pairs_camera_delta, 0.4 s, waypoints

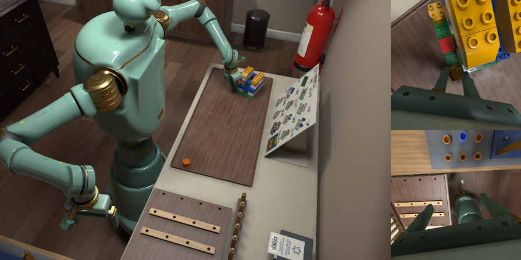R -295 273 934, -2 70 72, -99 -9 6, 110. L 214 -240 1713, 22 58 79, 44 66 -61, 31. Base. Camera 1091, 2 -70 -72

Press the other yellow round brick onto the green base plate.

R: position x=+2 y=-2 z=+0 rotation rx=-0.1 ry=-0.1 rz=+0.1 | L: position x=+0 y=+0 z=+3 rotation rx=-0.5 ry=-0.3 rz=+0.1 grip=-31 | base forward=+0 left=+0 turn_left=+0.0
